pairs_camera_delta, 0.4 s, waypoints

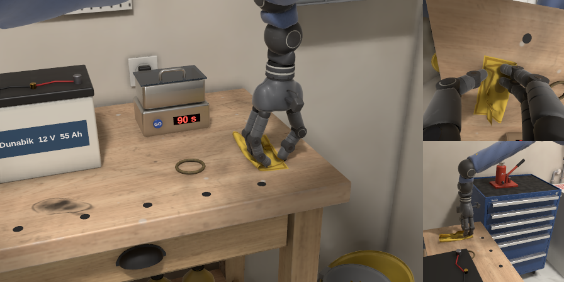R 136 28 1153, -3 91 41, -94 12 -33, 24, tips 0 -24 176, 15 22 178, -15 23 178. Camera 546, -2 -90 -43

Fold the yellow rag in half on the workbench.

position x=-5 y=+2 z=-1 rotation rx=+0.4 ry=+0.1 rz=-0.2 grip=+19 thumb thumb_x=+0 thumb_y=-13 thumb_z=+1 index index_x=+0 index_y=+8 index_z=+0 middle middle_x=+0 middle_y=+7 middle_z=+0
